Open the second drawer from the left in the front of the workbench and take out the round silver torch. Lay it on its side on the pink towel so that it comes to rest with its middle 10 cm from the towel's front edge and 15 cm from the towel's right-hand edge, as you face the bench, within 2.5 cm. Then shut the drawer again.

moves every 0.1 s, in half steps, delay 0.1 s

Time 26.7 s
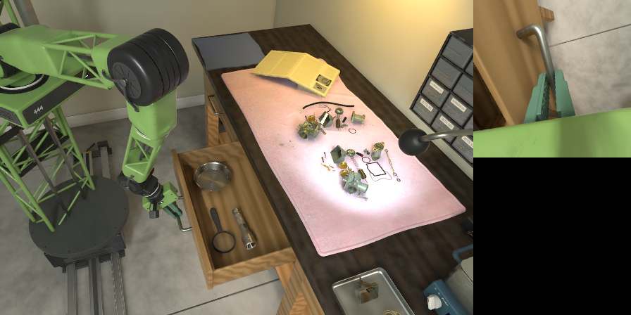C547 R457759414549587494416545470012e458595394

R447504482
R460504487
R477504492
hold
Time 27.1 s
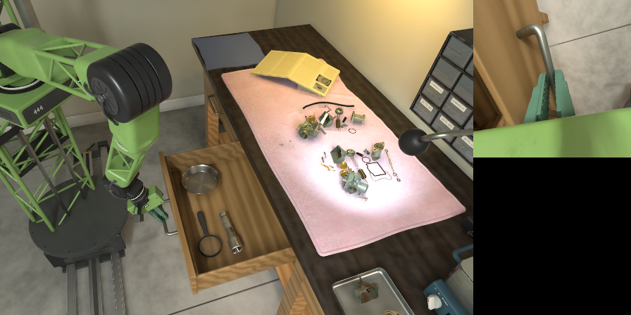C547 R449759411548587494416545471012e452597386

hold
hold
R500500500500500500500
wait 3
R500500500500500500513
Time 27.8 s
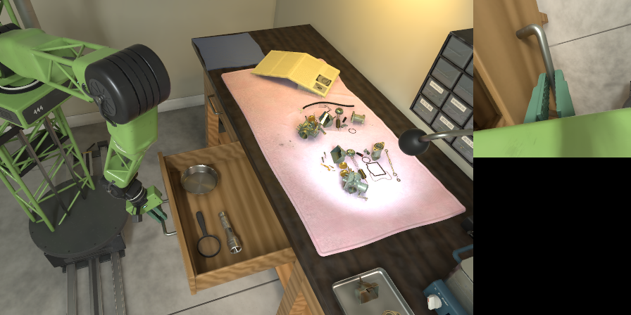C547 R449759411548587494416545470012e452597386

R500502500499500502500
R500502500499502502500
hold
R498500499
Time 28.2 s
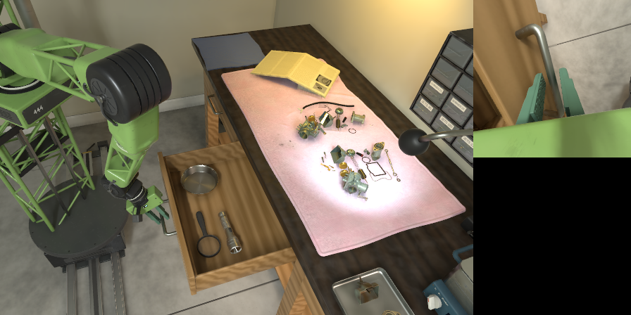C547 R449759411548588494415544471025e452597387

hold
R496490501
R487470502
R483446501497500501500
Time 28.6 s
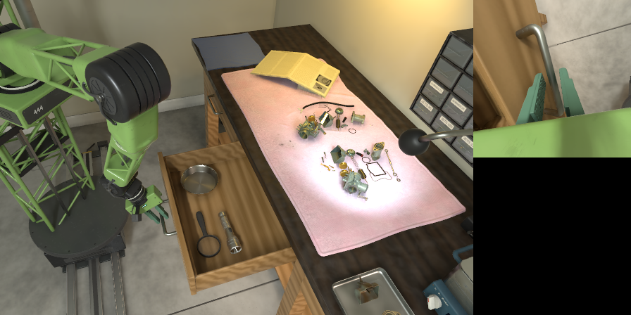C547 R447756411548588494415544471025e451594386

R487422500491500508500
R504412501482498511509
R532418504475496513500
R559438505472494516513
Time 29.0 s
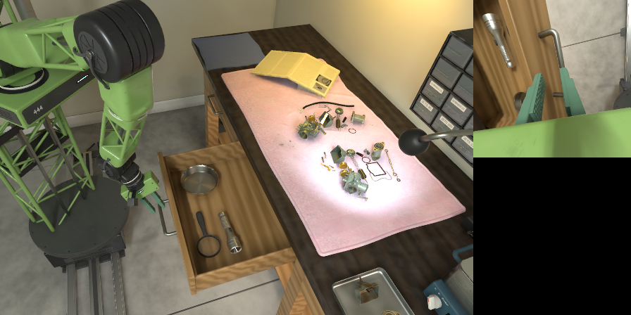C547 R449739411542589484413534465034e452573400

R581464510472496516500
R595486512472498516500
R599502512476502515500
R599508512481506513500
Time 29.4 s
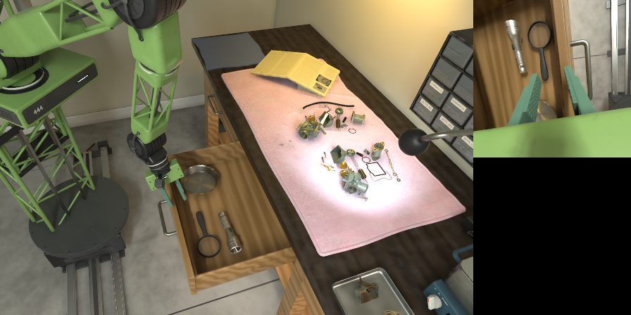C547 R468734413532589467411517459039e463564427

R599514507486510510500
R597518507489512507500
R591520505492512504500
R583520502497510501500
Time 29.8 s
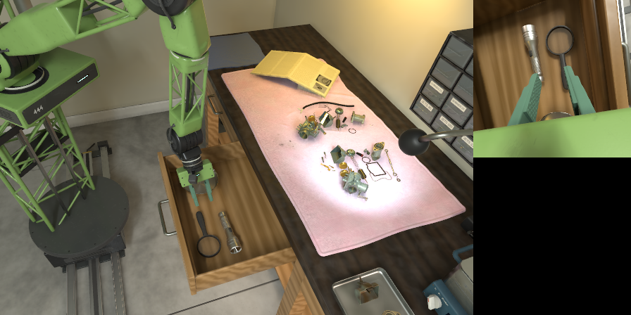C547 R488738414523587458407508465039e471567442

R569516502499508497500
R546512500
R523506501
hold
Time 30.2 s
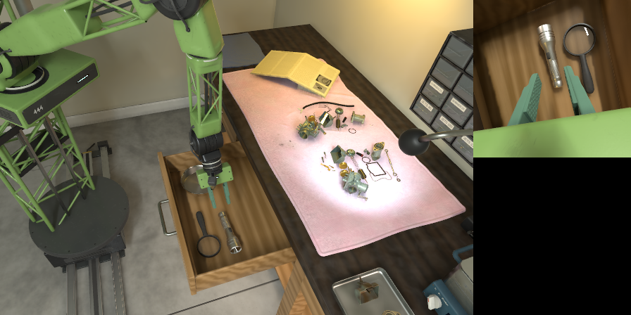C547 R499741415523587456406509468039e474571446

hold
hold
R505522491
R511548480
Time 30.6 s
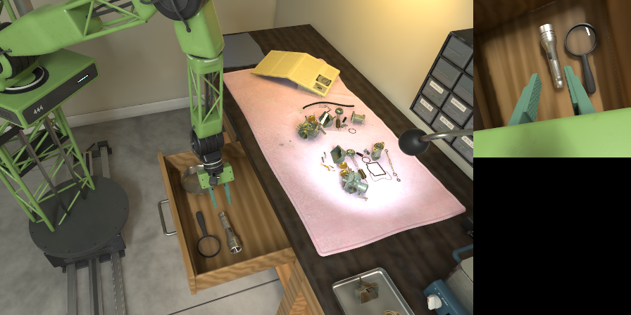C547 R499741414523587456406509468039e474571446

R518568472
R518574470
R518572470
R516564471
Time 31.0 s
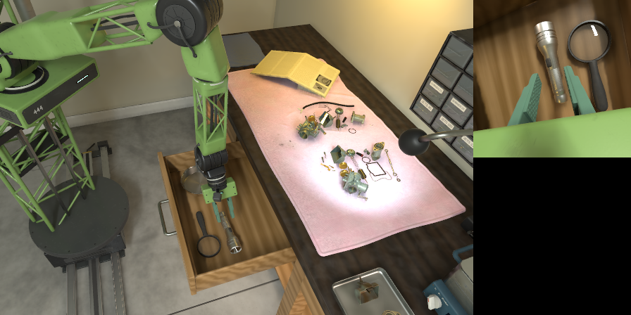C547 R503756408523587456406509468039e478584440

R512550477
R511538480
R509530486
R506522489
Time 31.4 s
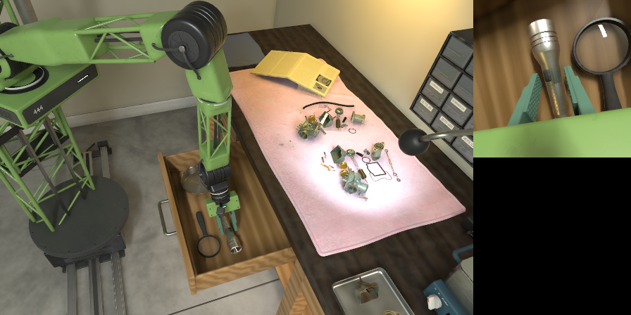C547 R506767403523587456406509468039e480597435

R504512495
hold
R500500500
R500500500500500500461
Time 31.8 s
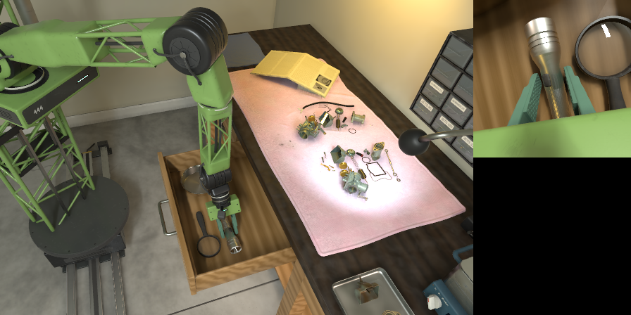C547 R506769402523587456406509468039e481599434

hold
R500500500
hold
hold
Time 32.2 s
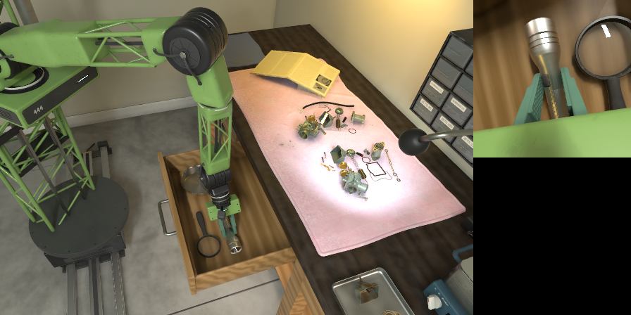C547 R506769402523587456406509468029e481599434

hold
R500474500
R502446501503498499500
R508420503508494494500
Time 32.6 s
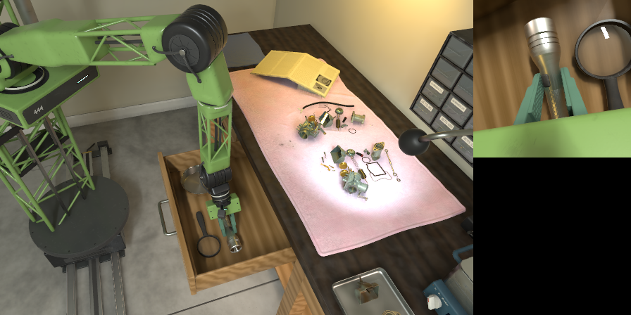C547 R506763402524587457406510468029e479593434

R514406502511492493500
R520396504513488492500
R521394507514486490500
R522396505513486492500
